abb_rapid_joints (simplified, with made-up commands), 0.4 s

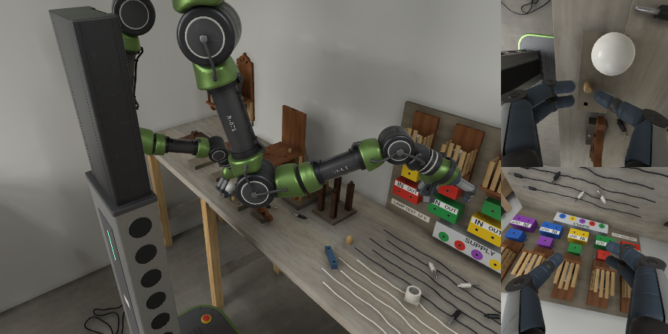R joints 42 8 108 -6 -53 -135, 539 -581 1155, 60 -6 -79, -22 95 -24, 63, tips 0 -41 145, 12 39 146, -12 39 146. L joints -17 -22 96 -16 -41 -153, 343 157 849, -7 0 -100, 100 1 -7, 25, tips 0 21 129, 12 -20 130, -12 -20 131. Torso joints 824. Base. Camera -332 -938 1711, 50 71 -50, 81 -59 -3
T_ROB_R: MoveAbsJ [42.2,8.1,108.0,-5.8,-53.3,-135.4], v10, fine, tool0;
T_ROB_R: g_MoveTo 62.6;
T_ROB_R: Set_thumb [0.0,-40.6,145.3];
T_ROB_R: Set_index [11.5,39.1,146.5];
T_ROB_R: Set_middle [-11.5,39.1,146.5];
T_ROB_L: MoveAbsJ [-17.4,-21.6,96.3,-16.3,-41.2,-153.1], v10, fine, tool0;
T_ROB_L: g_MoveTo 24.5;
T_ROB_L: Set_thumb [0.0,21.4,129.5];
T_ROB_L: Set_index [11.5,-20.3,130.4];
T_ROB_L: Set_middle [-11.5,-20.1,130.7];
Set_torso [823.9];
Set_base [0.0,0.0,0.0];

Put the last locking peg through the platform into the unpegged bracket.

T_ROB_R: g_MoveTo 63.2;
T_ROB_R: Set_thumb [0.0,-40.4,146.0];
T_ROB_R: Set_index [11.5,39.9,147.1];
T_ROB_R: Set_middle [-11.5,39.9,147.1];
T_ROB_L: MoveAbsJ [-17.3,-20.7,93.3,-16.5,-39.0,-153.0], v30, fine, tool0;
T_ROB_L: g_MoveTo 24.7;
T_ROB_L: Set_thumb [0.0,22.1,129.8];
T_ROB_L: Set_index [11.5,-20.5,130.8];
T_ROB_L: Set_middle [-11.5,-20.4,130.8];
Set_base [0.1,-0.1,0.0];
